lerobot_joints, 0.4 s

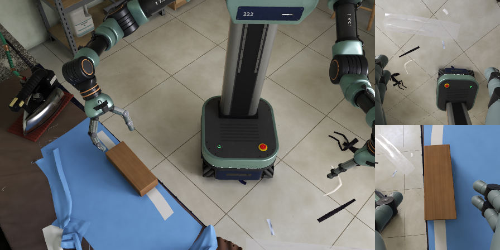R joints 17 62 79 88 -79 38, 550 -511 144, 44 40 -81, 67 -74 0, 96, tips 0 -57 145, 12 56 147, -12 56 147. L joints 55 0 57 0 -111 90, 656 237 109, 0 0 -100, 0 -100 0, 126, tips 0 75 145, 12 -74 147, -12 -74 147. Torso joints 639. Camera 1177 -269 1044, -60 -1 -80, -2 100 0
{"right_j1.pos": 17.2, "right_j2.pos": 62.4, "right_j3.pos": 78.5, "right_j4.pos": 88.4, "right_j5.pos": -79.1, "right_j6.pos": 37.5, "right_grip.pos": 76, "right_thumb_x.pos": 0.0, "right_thumb_y.pos": -57.3, "right_thumb_z.pos": 145.4, "right_index_x.pos": 11.5, "right_index_y.pos": 55.9, "right_index_z.pos": 146.7, "right_middle_x.pos": -11.5, "right_middle_y.pos": 56.0, "right_middle_z.pos": 146.7, "left_j1.pos": 54.6, "left_j2.pos": 0.0, "left_j3.pos": 56.6, "left_j4.pos": -0.1, "left_j5.pos": -111.2, "left_j6.pos": 90.0, "left_grip.pos": 100, "left_thumb_x.pos": 0.0, "left_thumb_y.pos": 75.2, "left_thumb_z.pos": 145.4, "left_index_x.pos": 11.5, "left_index_y.pos": -74.1, "left_index_z.pos": 146.5, "left_middle_x.pos": -11.5, "left_middle_y.pos": -74.1, "left_middle_z.pos": 146.5, "t1.pos": 638.6}

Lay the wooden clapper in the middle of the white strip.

{"done": true}
